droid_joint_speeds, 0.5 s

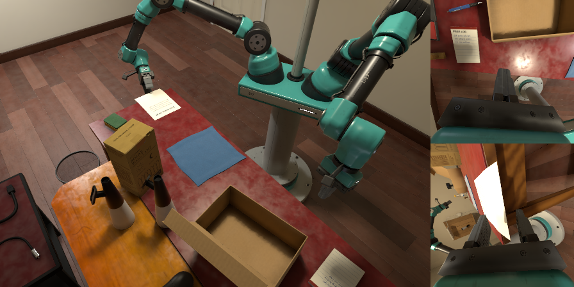R joints 66 44 87 48 72 -65, 343 -659 11, 57 66 -49, -20 -46 -86, 50. L joints -2 38 85 -17 41 -17, 741 293 241, 30 -15 -94, -46 -89 -1, 0. Camera 1289 241 934, -60 -32 -73, -47 88 -1

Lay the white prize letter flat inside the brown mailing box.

[-0.06, -0.02, 0.14, 0.09, -0.10, -0.08, 0.89, 0.00, 0.00, 0.00, 0.00, 0.00, 0.00, 1.00]
